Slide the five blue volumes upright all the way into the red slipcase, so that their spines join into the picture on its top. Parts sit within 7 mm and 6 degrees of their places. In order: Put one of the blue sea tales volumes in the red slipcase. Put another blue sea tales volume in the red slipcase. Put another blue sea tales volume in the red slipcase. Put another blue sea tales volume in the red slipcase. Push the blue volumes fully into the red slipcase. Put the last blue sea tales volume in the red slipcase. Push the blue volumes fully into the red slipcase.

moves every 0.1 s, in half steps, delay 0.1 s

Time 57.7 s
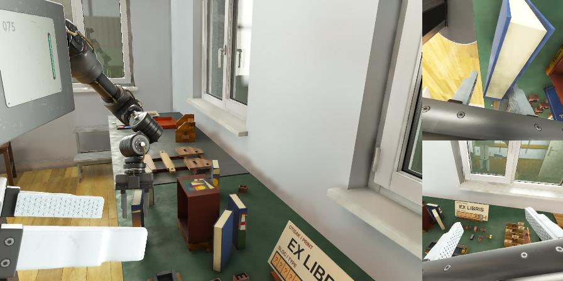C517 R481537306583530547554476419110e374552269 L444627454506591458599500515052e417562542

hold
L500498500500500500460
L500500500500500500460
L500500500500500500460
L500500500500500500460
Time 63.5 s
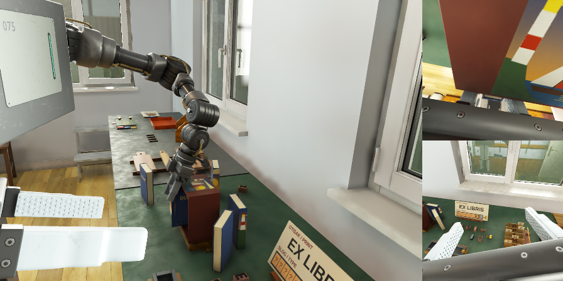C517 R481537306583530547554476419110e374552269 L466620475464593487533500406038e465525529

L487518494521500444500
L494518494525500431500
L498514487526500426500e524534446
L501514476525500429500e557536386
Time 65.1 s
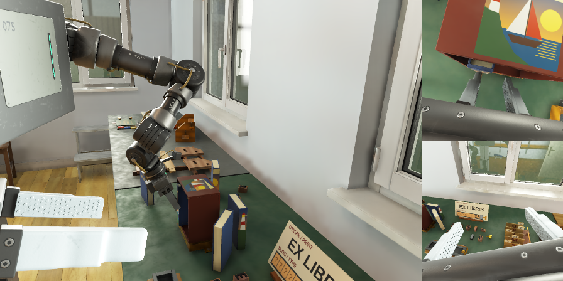C517 R481537306583530547554476419110e374552269 L473625471543589515533500406038e480527497

hold
hold
hold
L487490502501504502514
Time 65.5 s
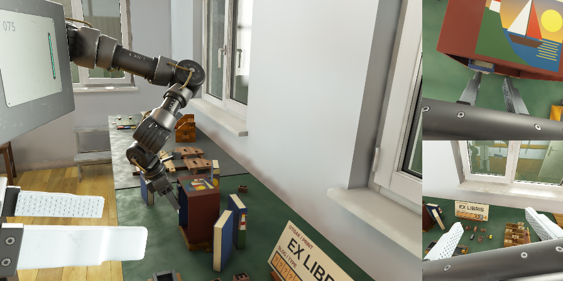C517 R481537306583530547554476419110e374552269 L473625471543589515533500406038e480527497

L470480505502510503500
L452470525503520508500
L443466544502528511500
L448472556502528511500
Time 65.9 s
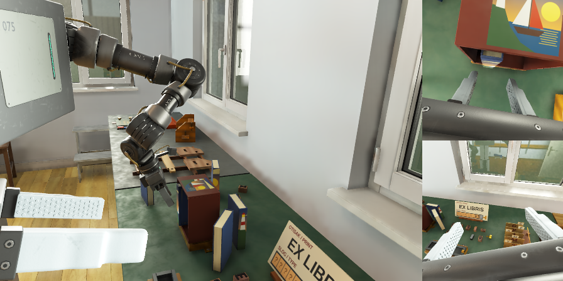C517 R481537306583530547554476419110e374552269 L465620475540591511521503402052e479525500

L460480552501524509500
L472486549503522508500
L477486546505520508500
L481486548510522508500e422502618
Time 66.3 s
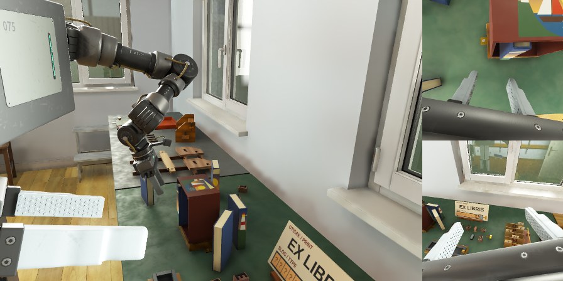C517 R481537307583530547554476419110e374552269 L458616485536593507506506400052e469523525

L481486555513524508500e416500610
L480488575519530511500e415486603
L482486590524536515500e426464584
L483484602530540521500e434458571
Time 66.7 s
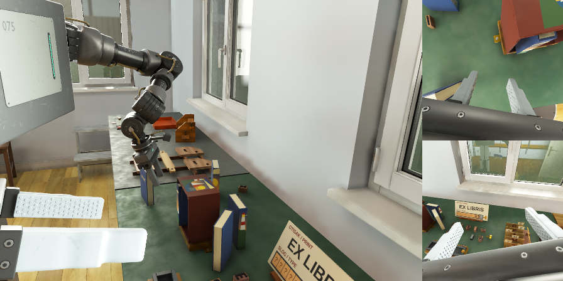C517 R481537306583530547554476419110e374552269 L455614499531594512485518403052e453520544

L482480605532542524500
L477478604531544530500
L471476602528546532500
L464478595524544537500
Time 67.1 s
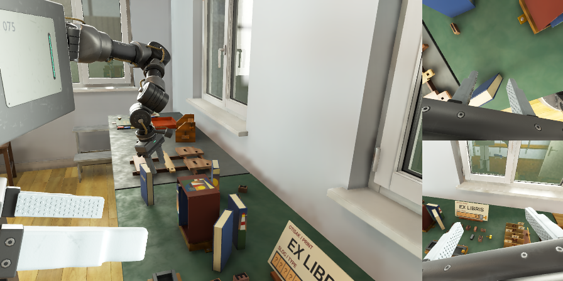C517 R481537306583530547554476419110e374552269 L450610520518595525453530417052e440512556

L457482588521544539500
L450490573516542542500
L445500558512540544500e486488507
L444514542509536547500
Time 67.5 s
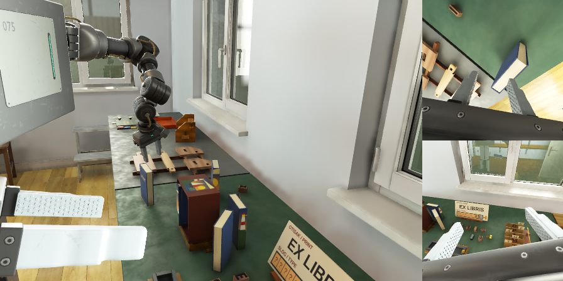C517 R481537306583530547554476419110e374552269 L442607534502595532427523435052e432508561

L446524531508532545500
L457530521504524536500
L473528513501518523500
L487518506500508512500
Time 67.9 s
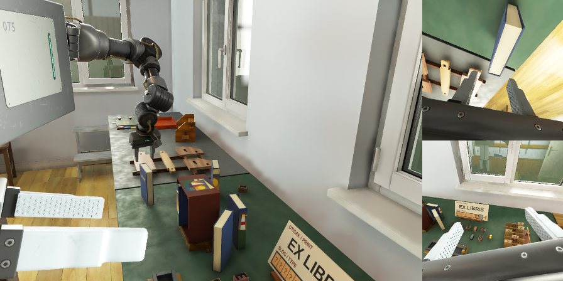C517 R481537306583530547554476419110e374552269 L432613540483591537411502454052e435511559

hold
hold
L500500500500500500500
L500500500
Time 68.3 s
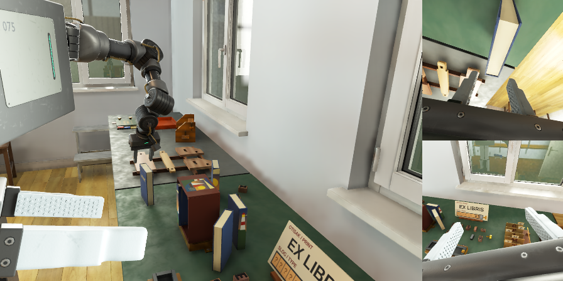C517 R481537306583530547554476419110e374552269 L431613540481591538411500455052e436511558

hold
L498506501
L499516506
L498528508
L496538512
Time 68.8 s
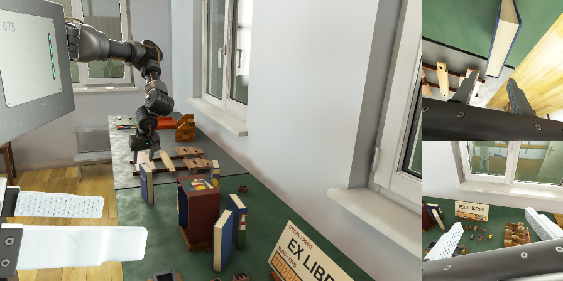C517 R481537306583530547554476419110e374552269 L431616540481591538411500455052e435513558

L494544513
L494546513e488528500
L495538510e486528500
L495528508
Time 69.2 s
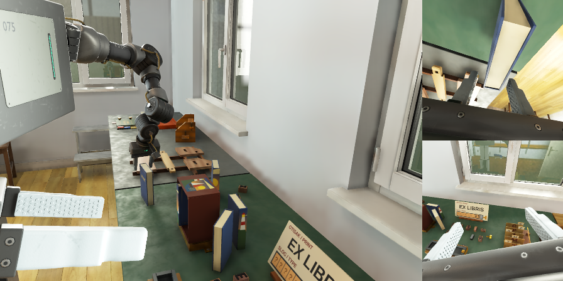C517 R481537306583530547554476419110e374552269 L430623543481591538411500455052e435517558

L497516507
hold
hold
hold
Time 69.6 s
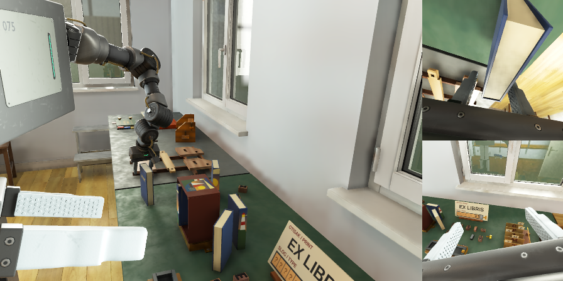C517 R481537306583530547554476419110e374552269 L429627544481591538411500455052e433519558

L500500500500500500460
L500500500500500500460
L500500500501500502460
L500500500500500500462
hold
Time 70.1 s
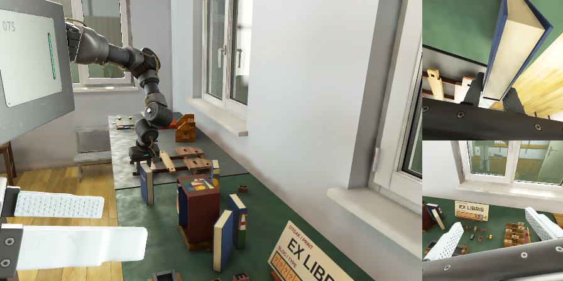C517 R481537306583530547554476419110e374552269 L429627544481591538411500455027e433519558

hold
L501492497
L503476493501498497500
L510464479500490493500
